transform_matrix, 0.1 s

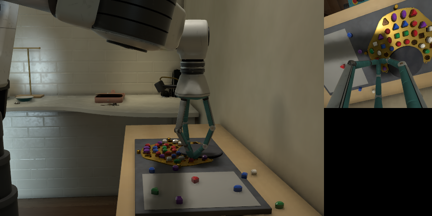R 493 89 36, 1 0 -100, 62 78 0, 0, tips 0 -2 197, 5 4 200, -5 5 200. Base. Camera 469 -741 301, -6 98 -17, 100 6 0
matrix: -0.783 0.622 0.007 0.493 0.622 0.783 -0.003 0.089 -0.007 0.002 -1.000 0.036; gripper: 0.000; thumb: 0.000 -0.002 0.197; index: 0.005 0.004 0.200; middle: -0.005 0.005 0.200
base: 0.000 0.000 0.000

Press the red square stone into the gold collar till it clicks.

matrix: -0.783 0.622 0.001 0.491 0.622 0.783 -0.004 0.088 -0.003 -0.003 -1.000 0.040; thumb: 0.000 0.003 0.197; index: -0.005 -0.003 0.196; middle: 0.004 -0.002 0.196
